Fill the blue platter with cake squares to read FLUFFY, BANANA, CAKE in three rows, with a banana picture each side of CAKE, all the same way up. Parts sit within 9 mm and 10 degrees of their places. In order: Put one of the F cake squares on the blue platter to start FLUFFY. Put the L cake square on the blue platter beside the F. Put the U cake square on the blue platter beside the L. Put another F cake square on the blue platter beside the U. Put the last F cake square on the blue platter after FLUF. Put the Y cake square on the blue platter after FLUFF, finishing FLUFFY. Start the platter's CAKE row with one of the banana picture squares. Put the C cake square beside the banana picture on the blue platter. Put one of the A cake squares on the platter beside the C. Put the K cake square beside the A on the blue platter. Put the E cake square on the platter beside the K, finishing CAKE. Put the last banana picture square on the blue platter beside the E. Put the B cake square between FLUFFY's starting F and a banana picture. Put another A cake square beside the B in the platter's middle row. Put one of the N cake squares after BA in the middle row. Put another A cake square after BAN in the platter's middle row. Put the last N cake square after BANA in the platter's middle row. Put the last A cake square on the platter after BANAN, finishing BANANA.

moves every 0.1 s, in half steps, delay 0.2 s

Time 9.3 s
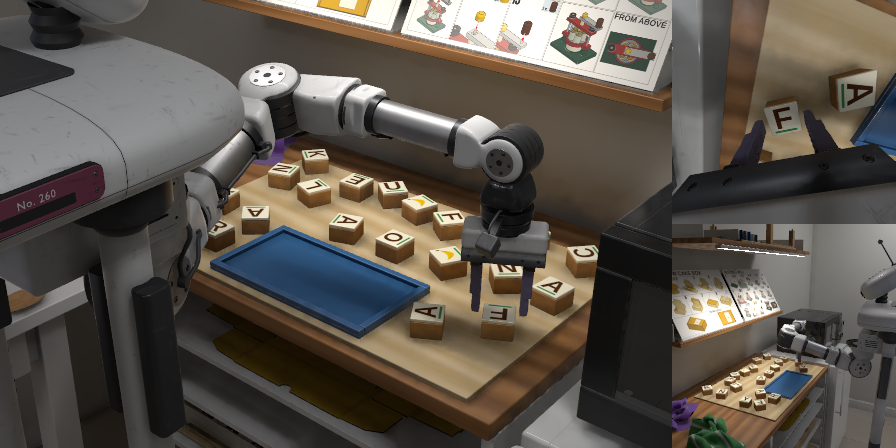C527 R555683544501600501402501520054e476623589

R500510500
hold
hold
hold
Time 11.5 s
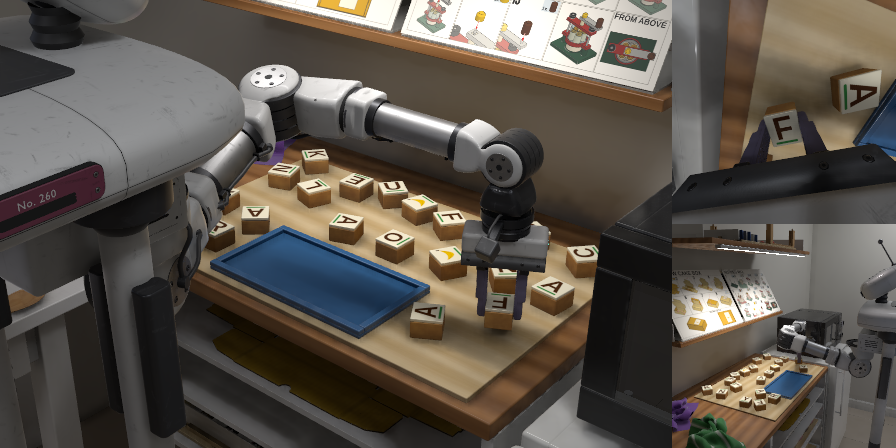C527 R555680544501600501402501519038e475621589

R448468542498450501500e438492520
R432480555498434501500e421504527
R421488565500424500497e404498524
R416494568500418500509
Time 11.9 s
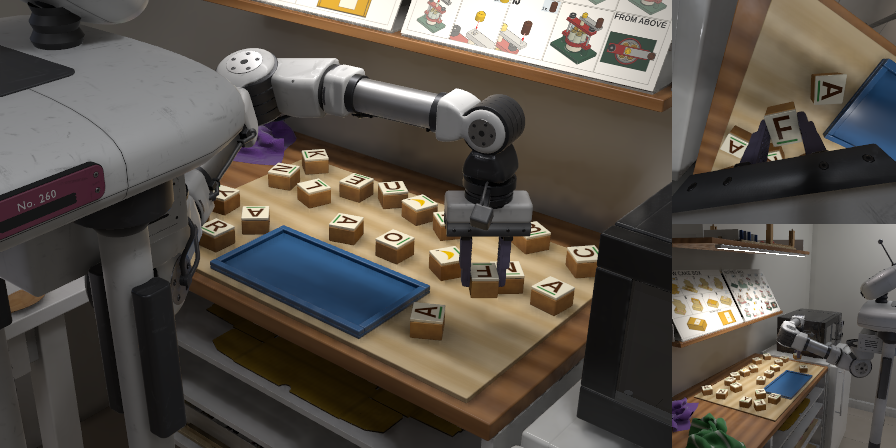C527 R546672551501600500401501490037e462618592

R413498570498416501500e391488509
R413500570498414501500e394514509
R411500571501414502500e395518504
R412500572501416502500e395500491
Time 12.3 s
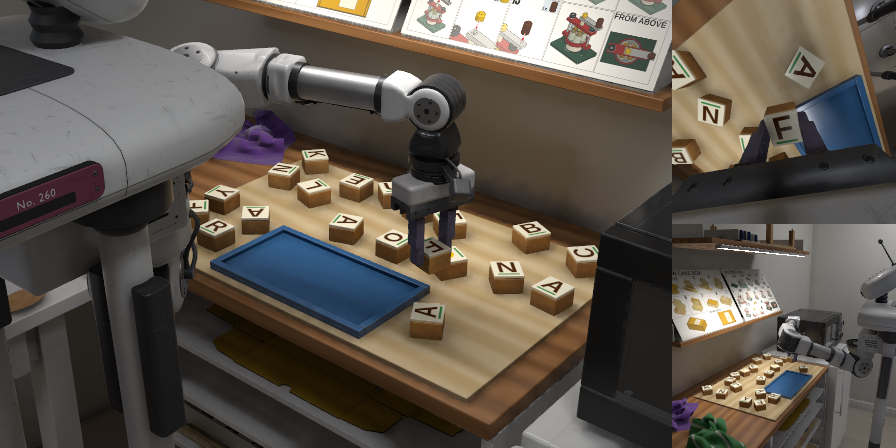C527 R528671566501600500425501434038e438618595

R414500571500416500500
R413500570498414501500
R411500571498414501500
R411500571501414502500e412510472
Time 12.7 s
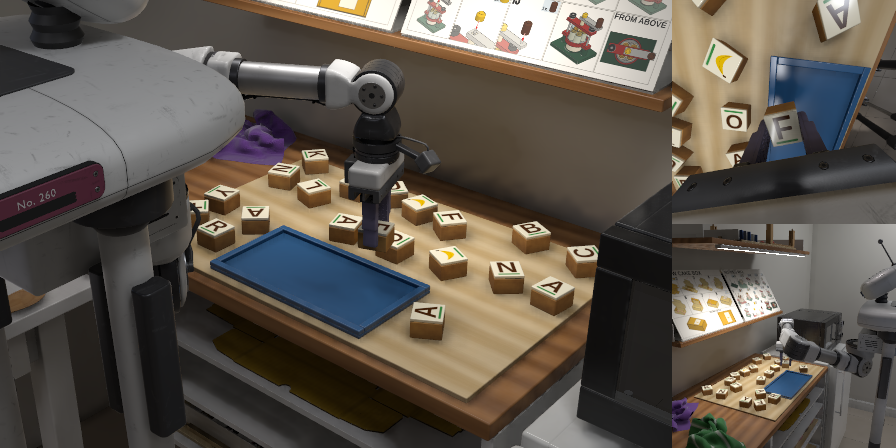C527 R509671581501600501478501402038e416617592

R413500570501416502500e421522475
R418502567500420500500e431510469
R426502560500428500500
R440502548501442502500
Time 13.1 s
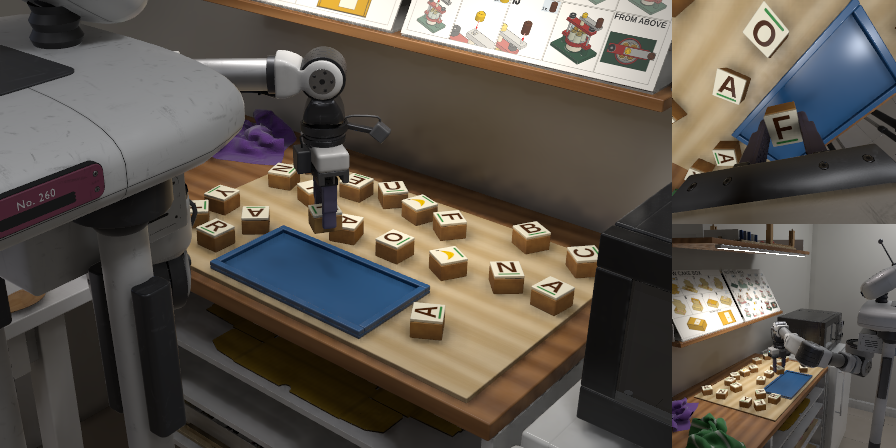C527 R490671596501600500540500408038e398619585

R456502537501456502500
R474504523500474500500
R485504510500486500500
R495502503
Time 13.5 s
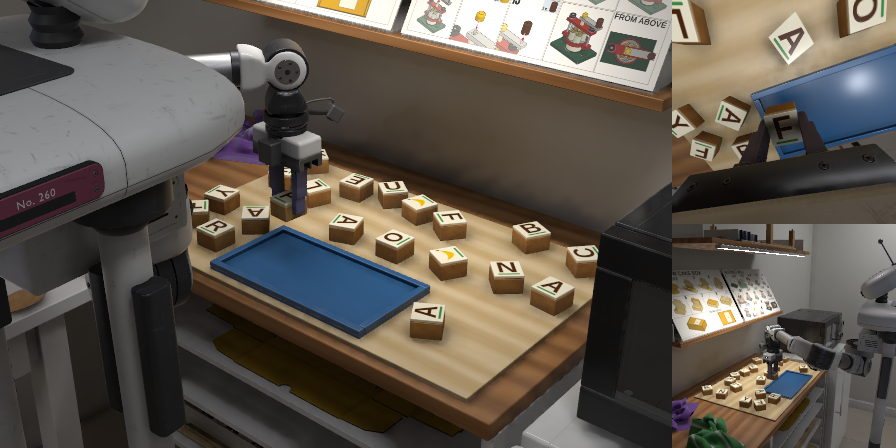C527 R479672605500600501571500430038e392617581

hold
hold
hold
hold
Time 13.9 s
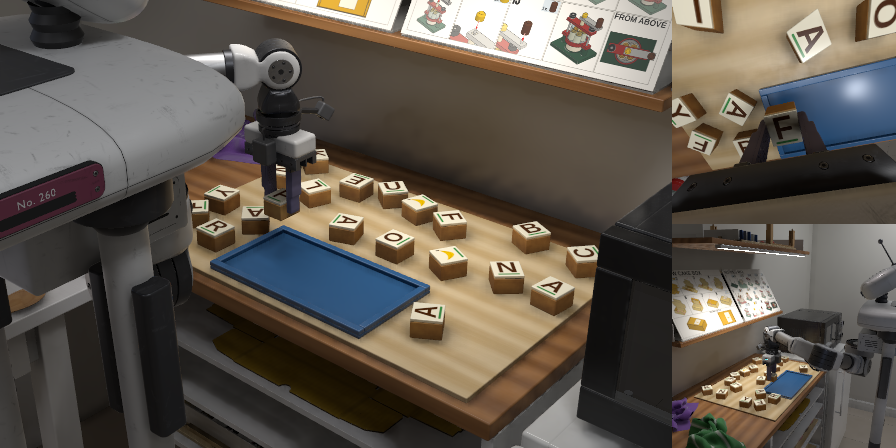C527 R477672607500600501575500434038e391617580

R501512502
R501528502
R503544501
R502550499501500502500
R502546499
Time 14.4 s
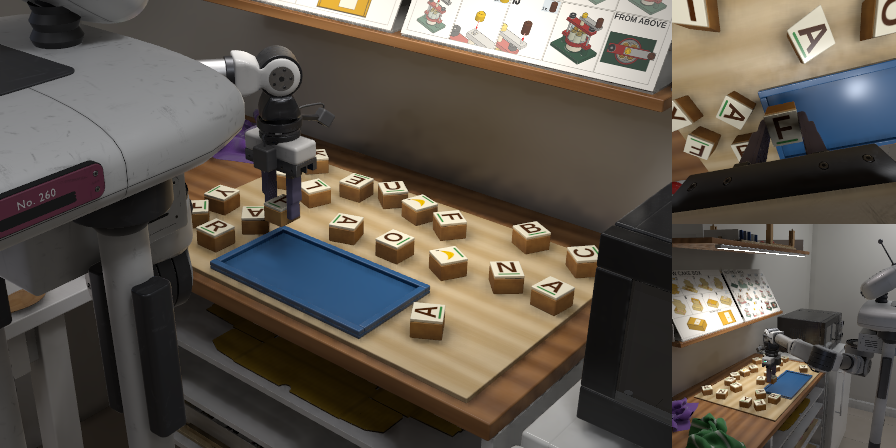C527 R477678607500600501575500434038e391620581

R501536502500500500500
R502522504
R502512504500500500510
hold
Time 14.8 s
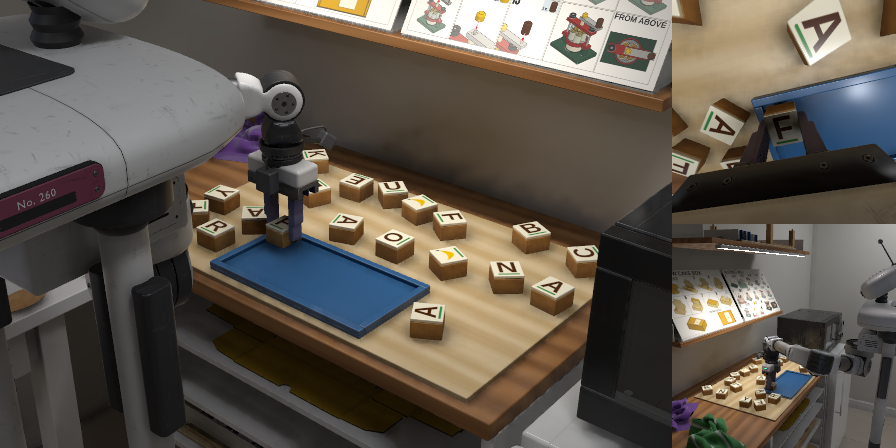C527 R478685607500600501575501434038e391622582

hold
hold
hold
hold
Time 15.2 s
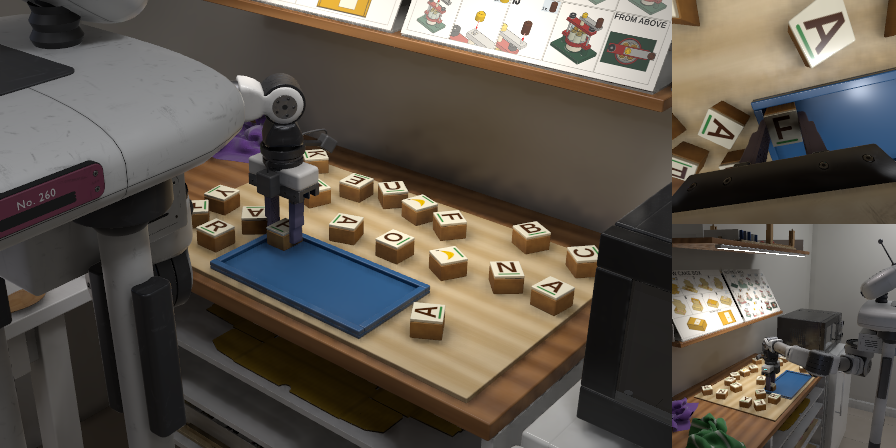C527 R478686608499600501575501434048e391623583

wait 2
R500490500
R500480500
R500468500
R501462502
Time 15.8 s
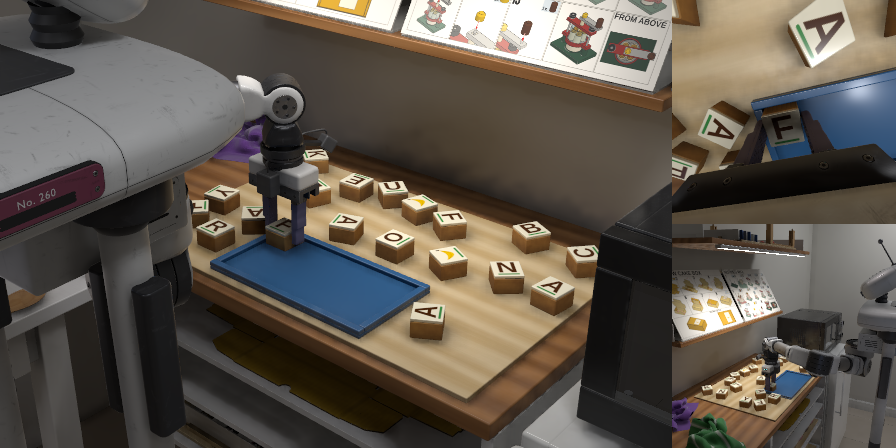C527 R478685607499600501575501434048e391622582

R503460510503492501500
R505462522504482503506
R510470540506468503500e524488510
R514480556511454503500e529508521
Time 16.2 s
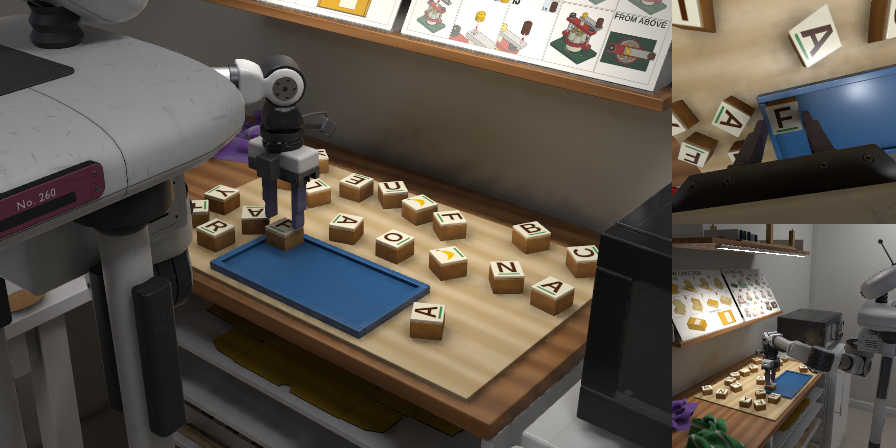C527 R478677609499600502578502437048e393618581

R518492572515442503500e537504523
R521498582520432503500e548488522
R522500588523426501500e554482521
R524502591524424498500e554510528
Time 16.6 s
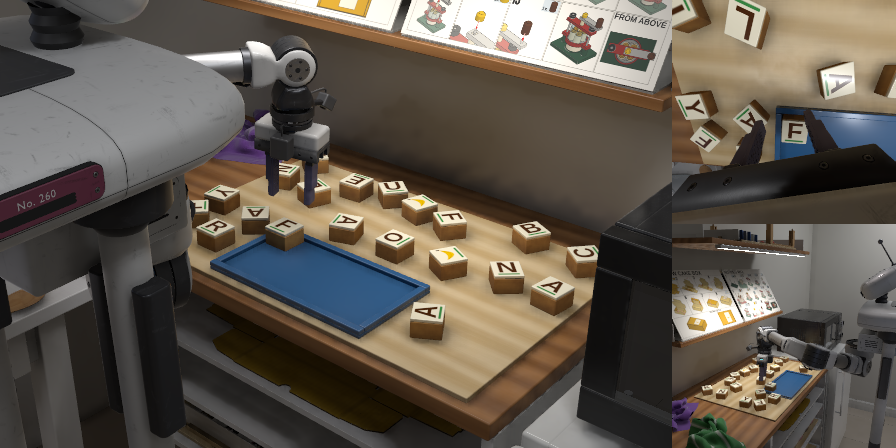C527 R482673622495599509595508470054e401617586

R522510588525428496500e552522529
R520518580522434495500e549516524
R516520564520448496500
R512520548516462496500
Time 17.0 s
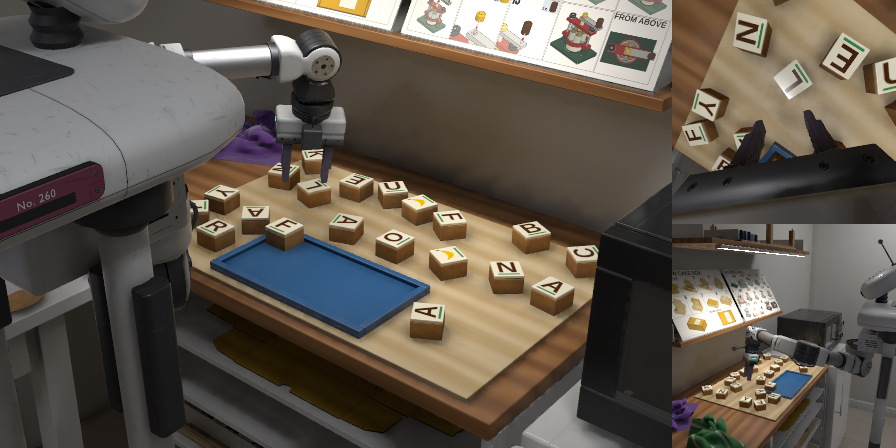C527 R487674640488597521597506524054e412619591

R507516530512476496500
R504508516506488499500
R501502506502496499500
hold
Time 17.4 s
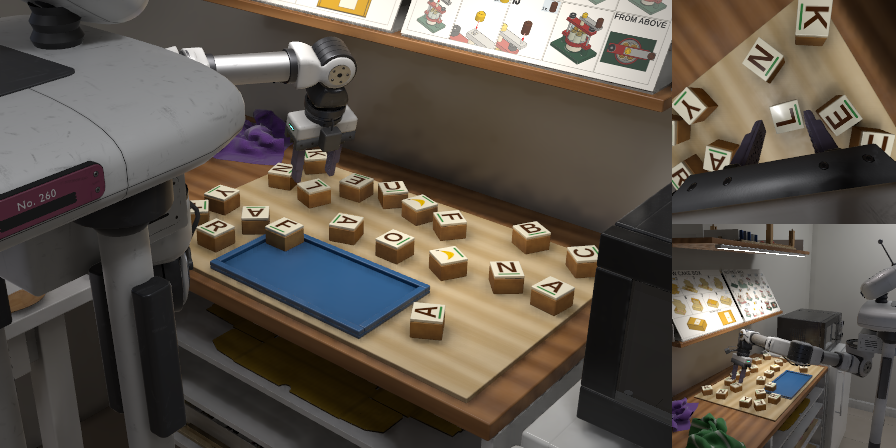C527 R489678649485595527588500547054e417620593

hold
hold
hold
R500508500
R498518501
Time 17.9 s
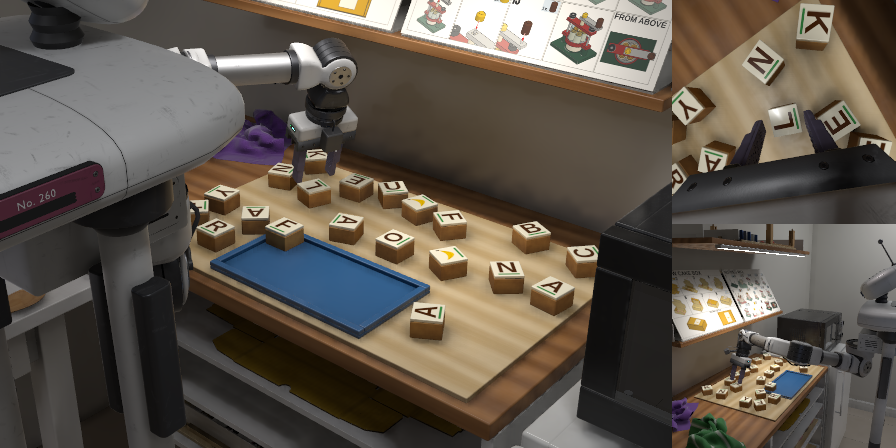C527 R489678650485595527587500549054e417621593

R498532501
R500540500502498499497
R500534500502498499496
R500522500500500500500
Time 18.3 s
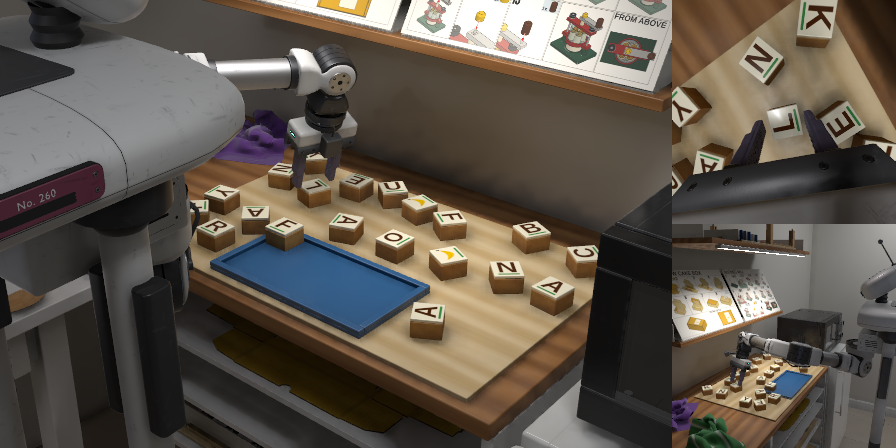C527 R489683650485595527587499549054e417623594

hold
R500502500500500500497
R500500500
R500500500500500500497
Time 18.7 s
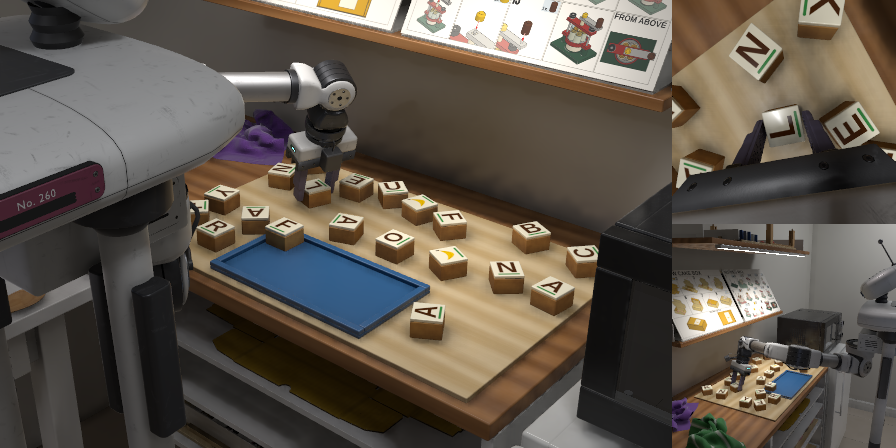C527 R489687650485595528587499550047e417625594

hold
R500500500500500500497
hold
hold
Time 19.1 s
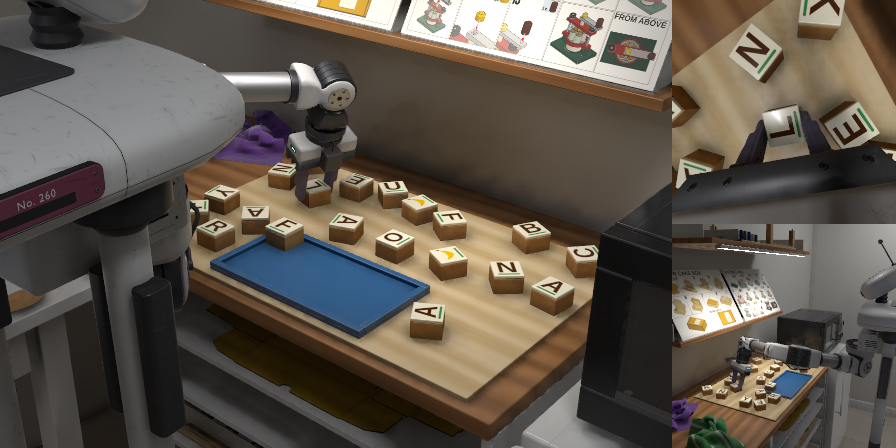C527 R489687650485595528587499550044e417625594

R500500500500500500497
hold
hold
hold
R500494500
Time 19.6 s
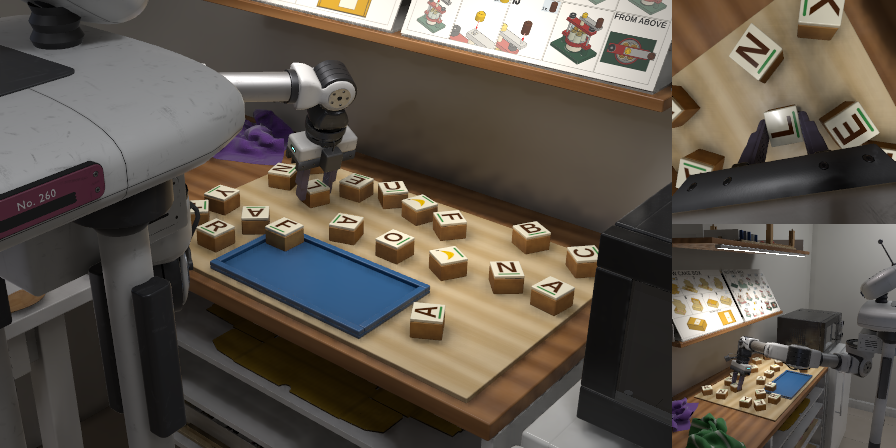C527 R489687650485595528587499550040e417625594

R500484500500500500497
R500468500500500500496
R500458500500502500509
R500450496500508500497
R499450489500518500496
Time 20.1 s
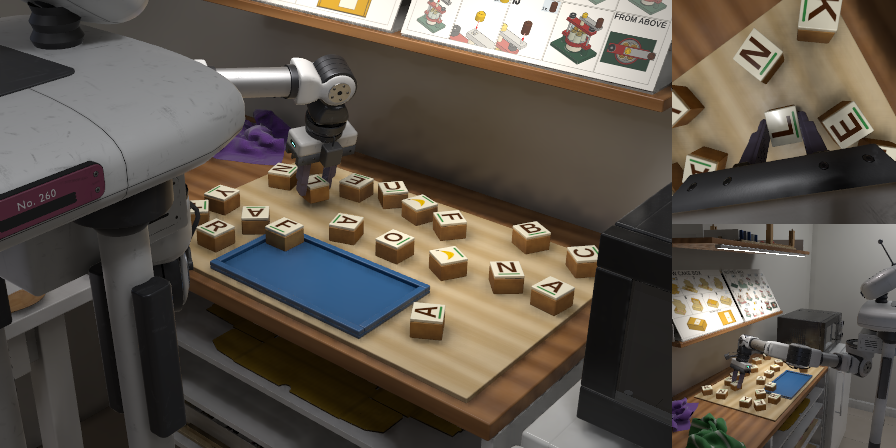C527 R489682650485595528587499549038e417622594

R500458479500534500509
R500468470500548500500
R499480460500562500509
R498490454500572500497
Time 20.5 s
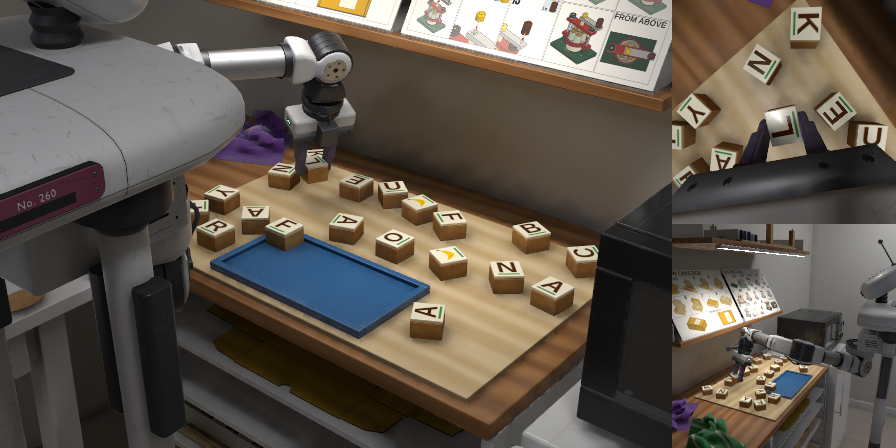C527 R489673647491595530595499532037e411618591

R499496451500578500500
R500498450500580500500e440532482
R499500448498582501496
R499502448498582501509
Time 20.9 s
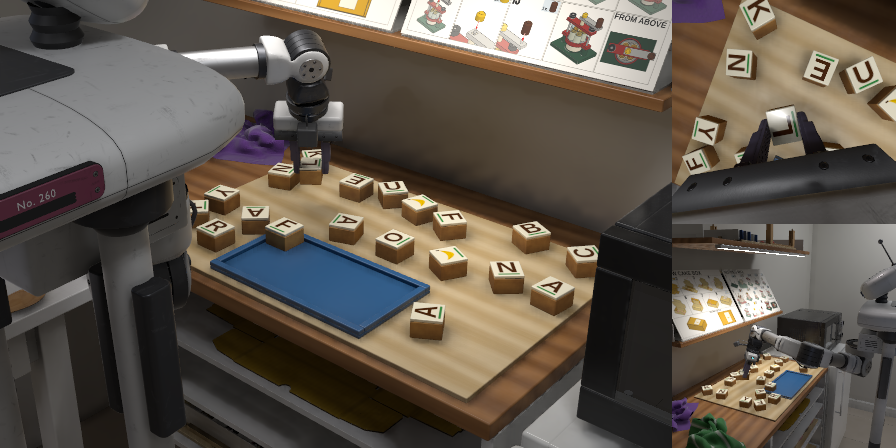C527 R488670638505595532599500487036e402619587

R499502448500582500500
R499500448500582500497
R499500448500582500496
R499500448498582501509
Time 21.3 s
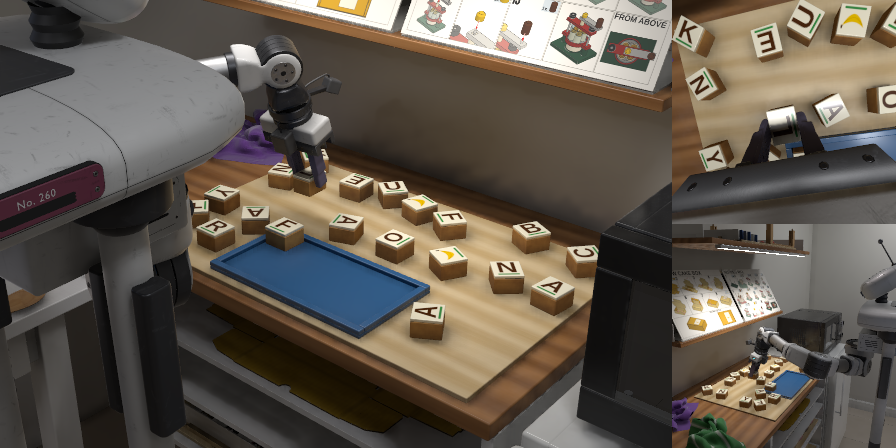C527 R488671627521595524574501433035e391627584

R498500449498582501500
R499500448500582500500
R499502448500582500497
R499500448500582500500
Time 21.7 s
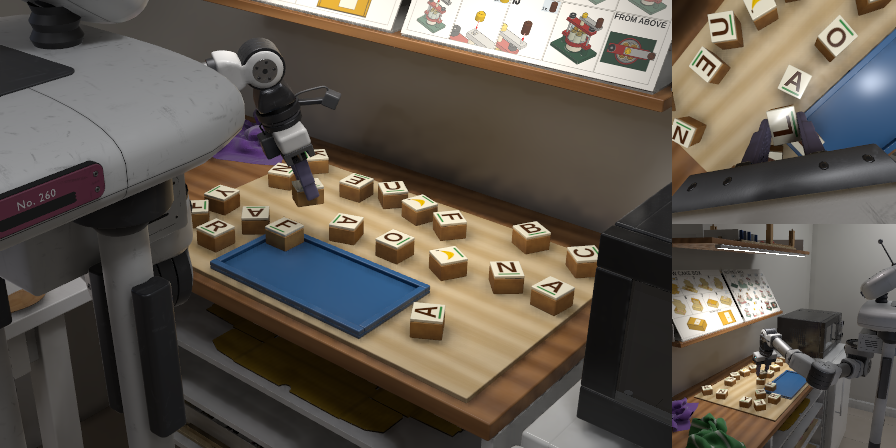C527 R488671615531595505515501401035e386637582

R499500453501576502500
R499502455501570502509
R499502464498556501500
R499502473498542501500
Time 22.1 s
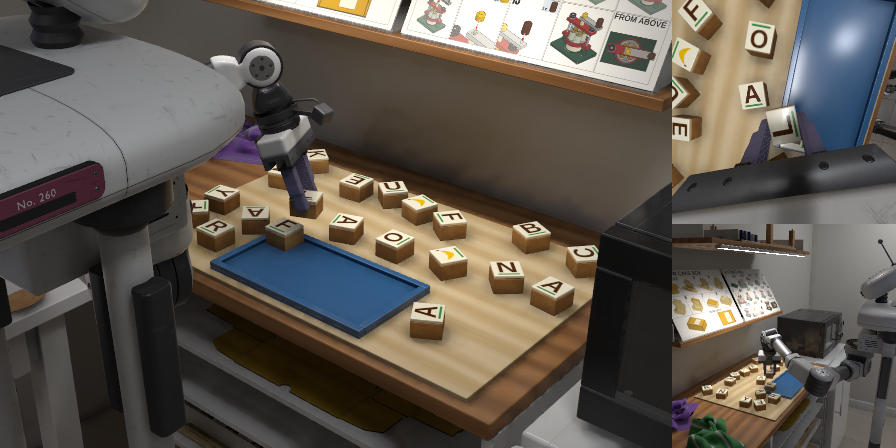C527 R488671604528595489458502409036e389642585

R500502484500526500497
R500502491500514500500
hold
hold
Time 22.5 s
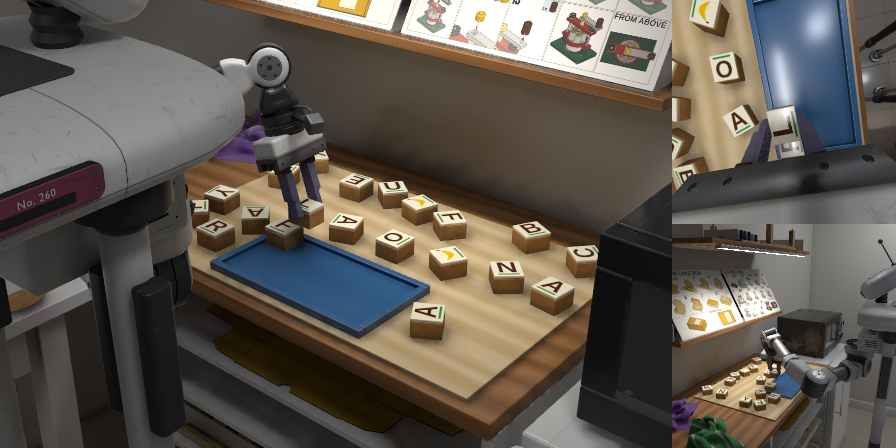C527 R488671599524595481436501423035e391644586

hold
R500500500500500500496
R500500500500500500509
hold
R500500500500500500509
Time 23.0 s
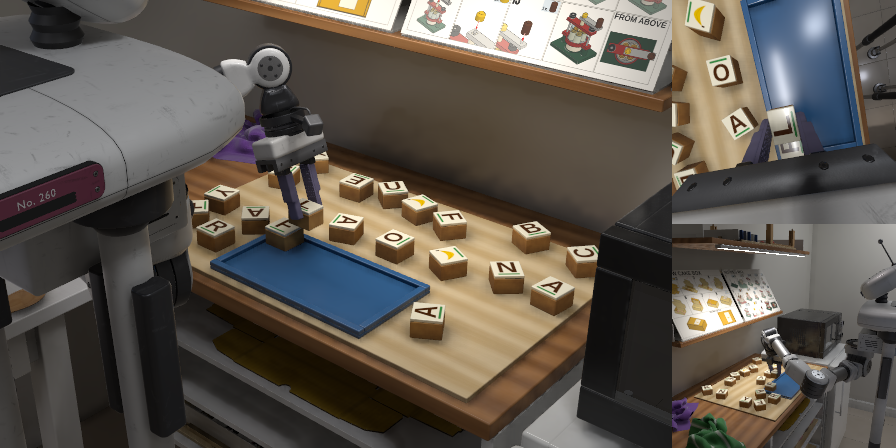C527 R487671599523595480434501425034e391644586

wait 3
R500500500500500500509
hold
hold
R500510500
R501522502499498498500
R500538500
R500548500
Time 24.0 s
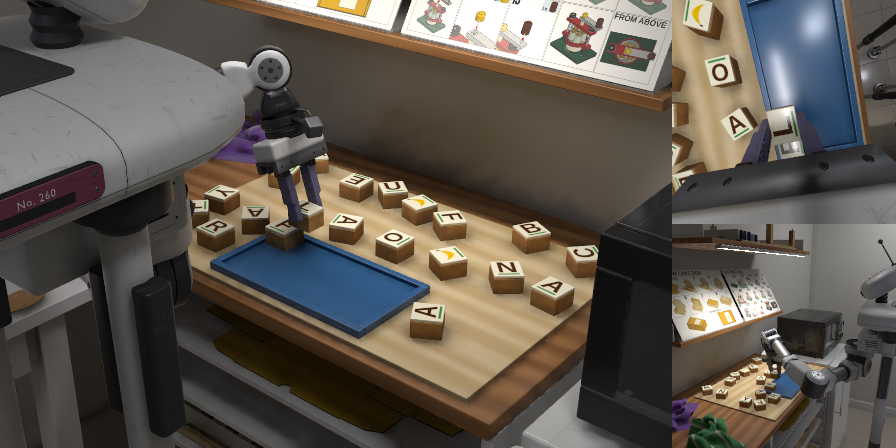C527 R487673599523595481434501425035e391644586

R498546501
R499536503
R499522503
R499512503500500500513
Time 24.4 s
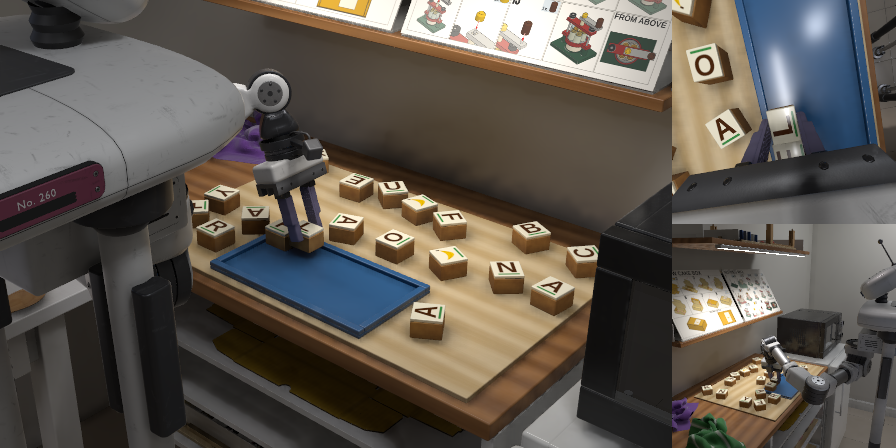C527 R487682599524595480435501424035e389650585

hold
hold
hold
hold
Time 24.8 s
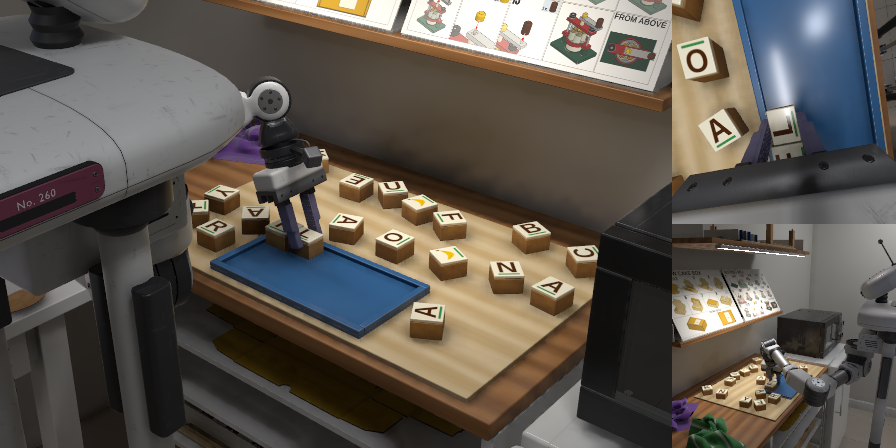C527 R487684599524595480435501424035e389651585

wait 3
R500492500
R500482500
R500468500
R501460502
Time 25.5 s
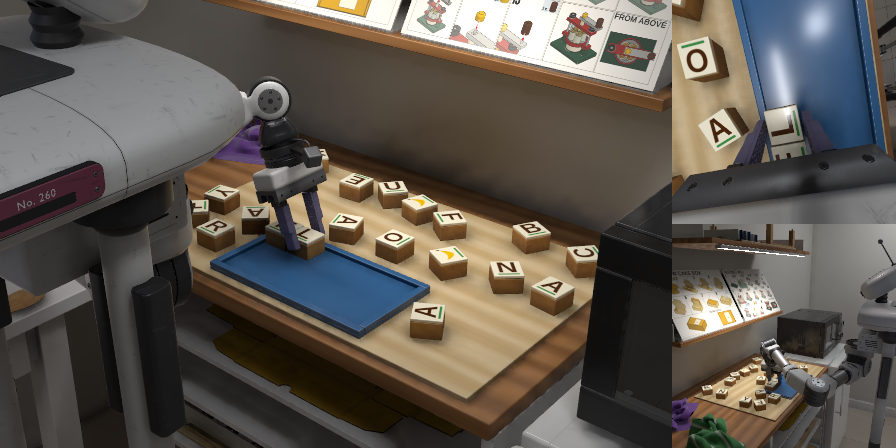C527 R487683599524595480435501424048e389650585

R508458511499494498500
R519464524501486497506
R535478545502476495500
R548492563503466494500
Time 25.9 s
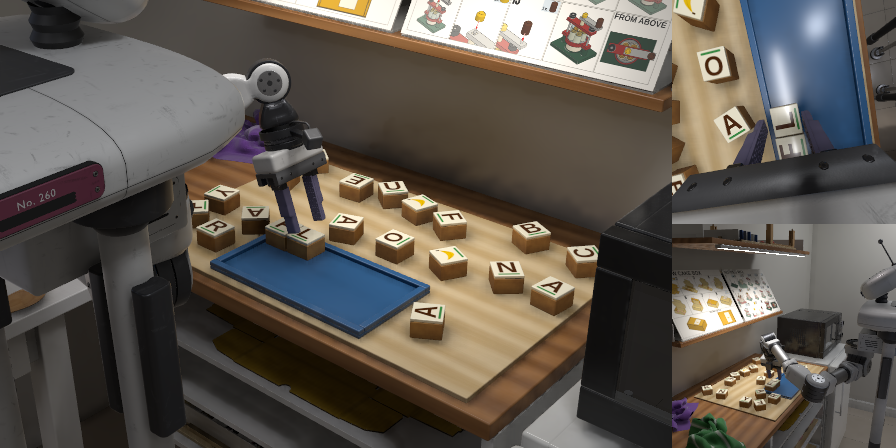C527 R488676600525595480436501423048e390647586

R564500581501456490500
R575502594500450487500
R580500602498446483500
R582500606499444482500
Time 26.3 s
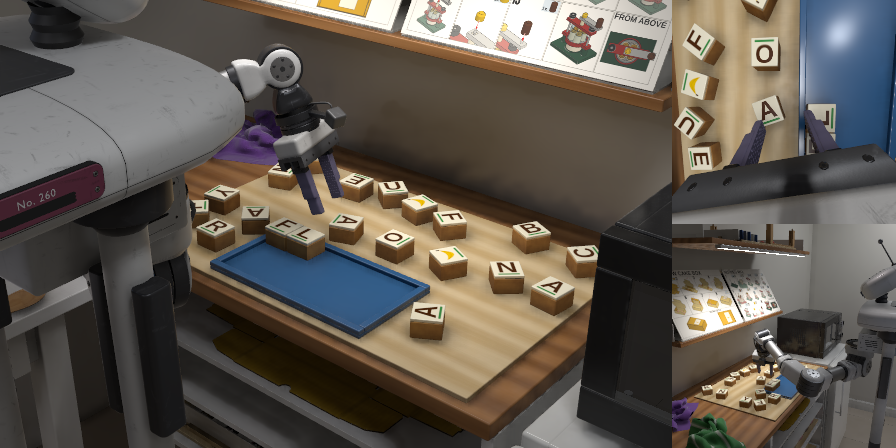C527 R500673615535593490460505408054e400644591

R579506601497448481500
R572512591496454480500
R558518573495462482500
R543520554497472486500
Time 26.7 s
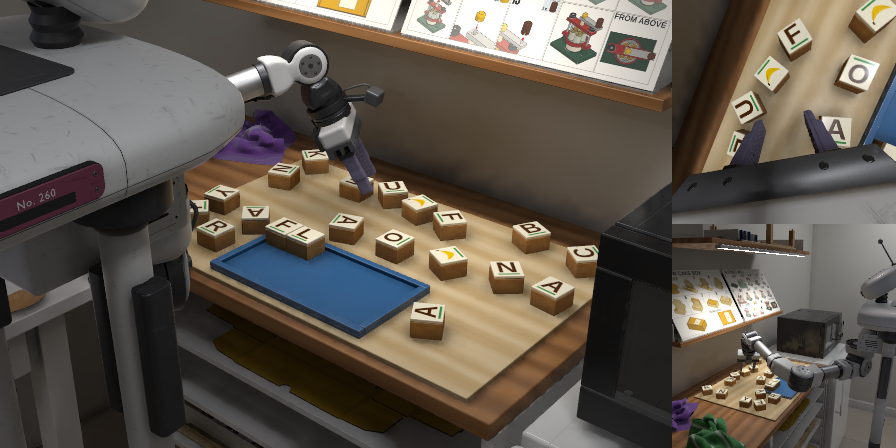C527 R517673637549587503498504400054e411646596

R526514536498482492500
R513508520500490496500
hold
hold
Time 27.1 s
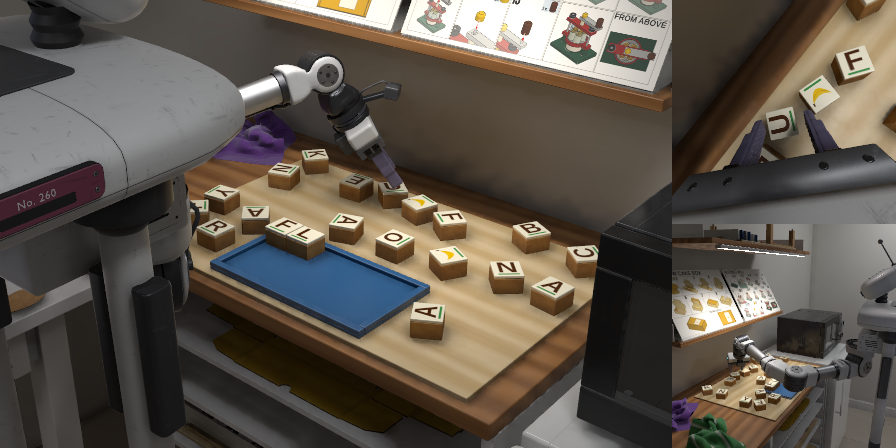C527 R525676647555583510516501401054e416648598

hold
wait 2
R500508500
R500518500
R500532500
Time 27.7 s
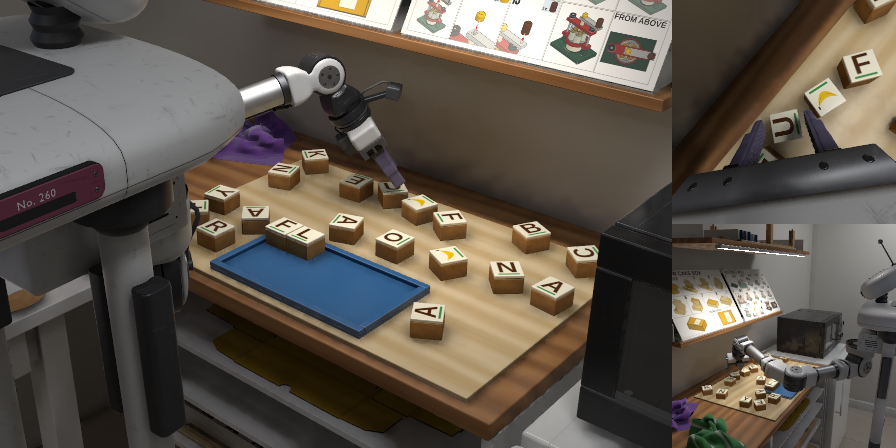C527 R525677648555583510517501401054e416649597

R502540499500500500497
R502534499
R500522500500500500496
hold
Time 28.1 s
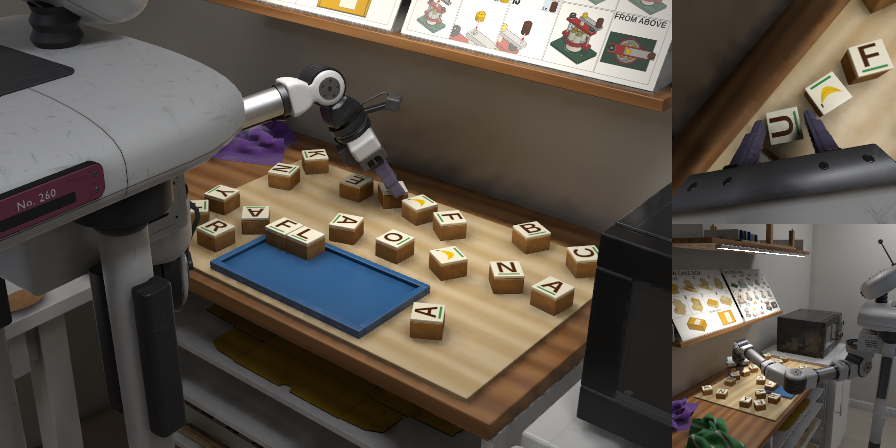C527 R525684648555583510517501401054e416652597

hold
R500500500500500500497
hold
R500500500500500500497
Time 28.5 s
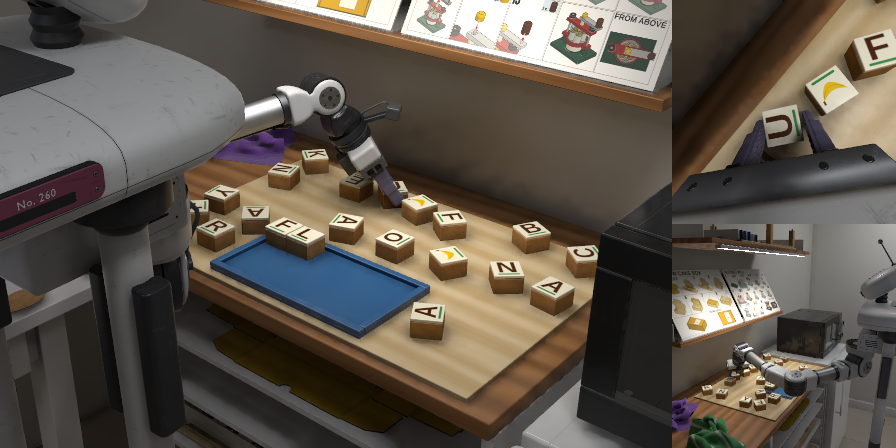C527 R525686648555583510517501401050e416653597

hold
R500500500500500500497
hold
hold
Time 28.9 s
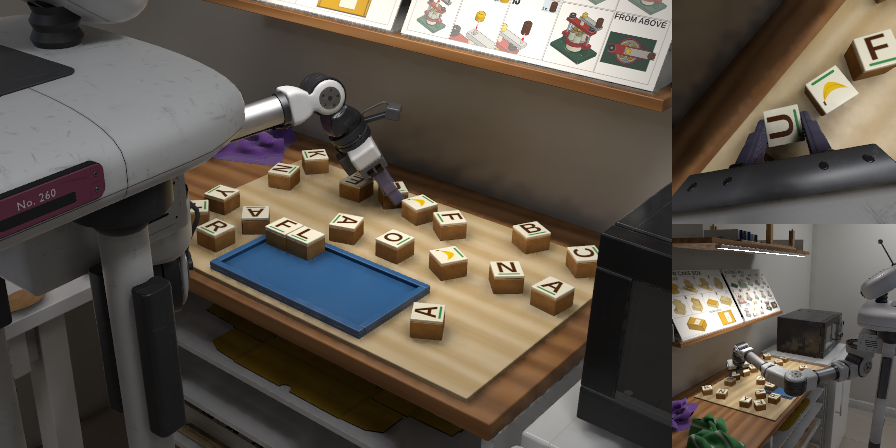C527 R525686648555583510517501401044e416653597

R500500500500500500497
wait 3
R500494500
R500484500500500500497
R500468500500500500496
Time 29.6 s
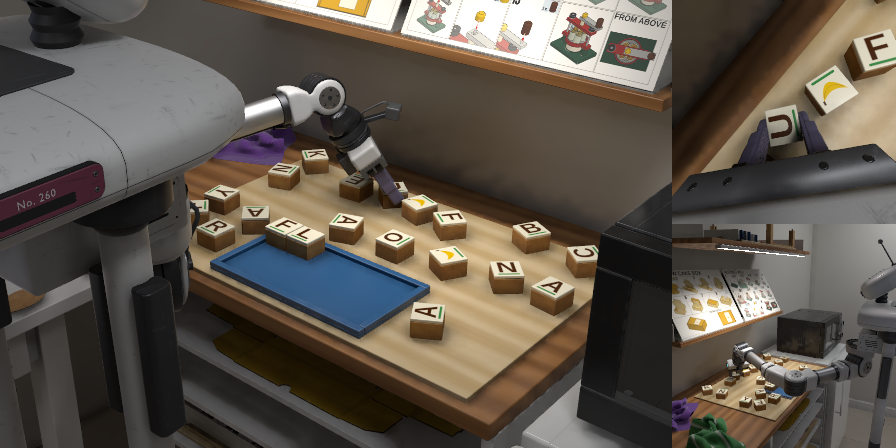C527 R525686648555583510517501401040e416653597

R499456498500502500509e503486505
R494450489500506500497
R489452479500510500500
R479458461500518500500
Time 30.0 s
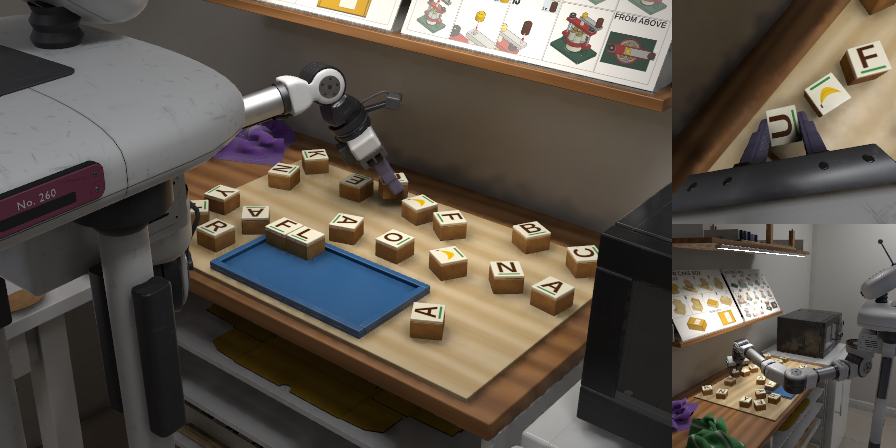C527 R525678647555583510516501401038e416650597

R471468441500526500509
R461482423499534498500
R455494408498540501500
R451500401498544501497
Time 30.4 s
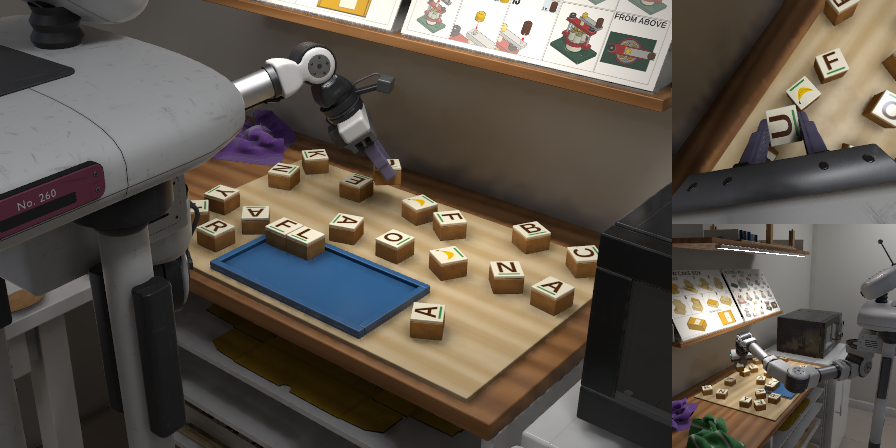C527 R521671639556583504504502400038e412648596

R450502398498546501500
R450502398497548499500
R450500399498548501509
R452500403500544500500
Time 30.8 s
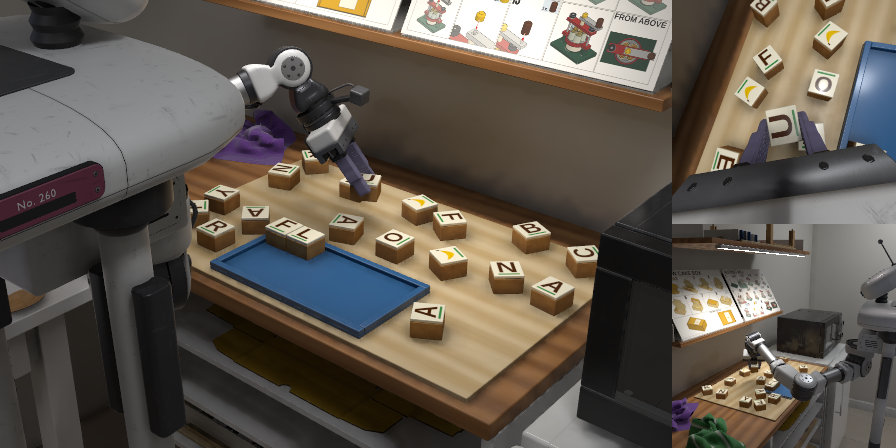C527 R511670619554583487474501404039e401652592

R457500412500540500497
R464502429498532501500
R474502448498524501500
R483500468498516501509
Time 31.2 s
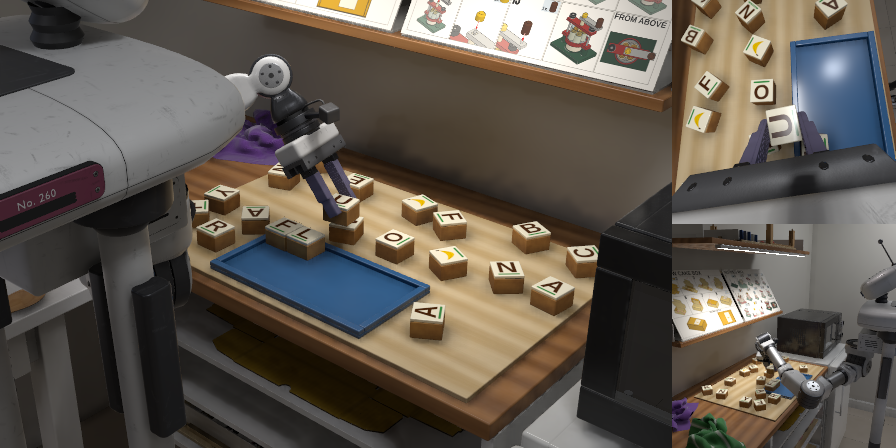C527 R500671597546583469442502418039e393657587

R491500482
R498500492500502500497
hold
hold
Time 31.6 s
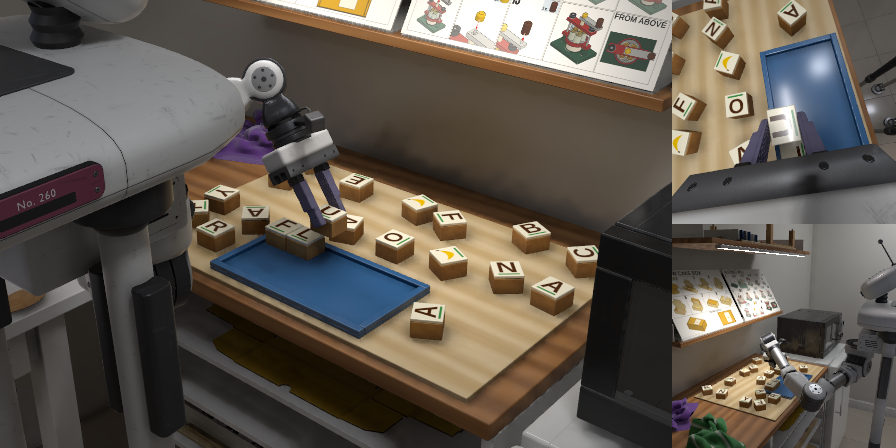C527 R496671591542583465435501424038e392658587

R501500502498500501509
hold
R500500500500500500497
hold
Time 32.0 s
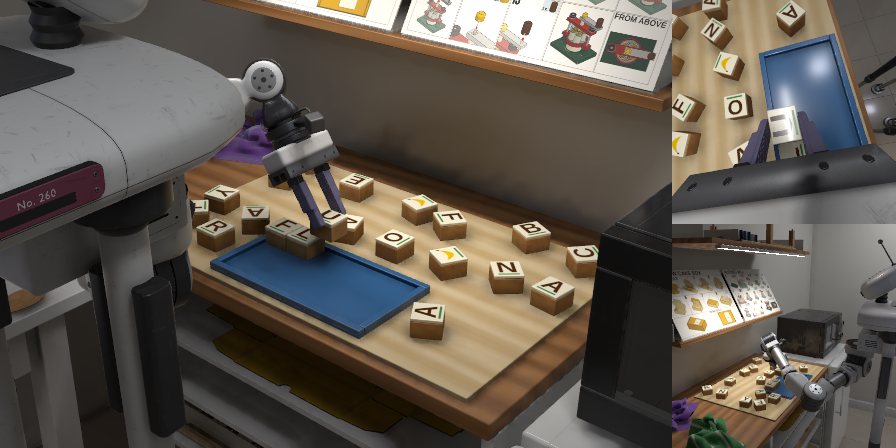C527 R497671591542583464435500424037e393658587

hold
R500500500500500500509
hold
R500500500500500500497
